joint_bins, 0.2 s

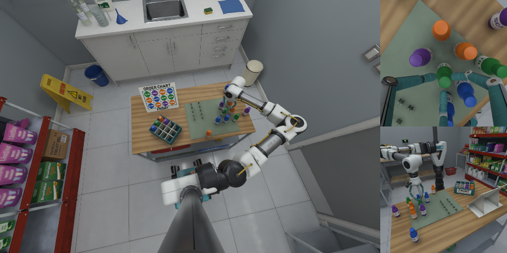R joints 104 74 -108 112 91 -83 -149, 507 -434 927, 0 0 -100, -99 -10 0, 33, tips 0 -23 199, 20 11 199, -20 12 199. Torso joints 355. Base. Camera 61 -24 1855, 36 -8 -93, -24 -97 -1

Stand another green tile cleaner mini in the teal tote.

126 128 128 128 127 130 128 38 128 132 128 125 127 128 130 127 128 128 128 128 128
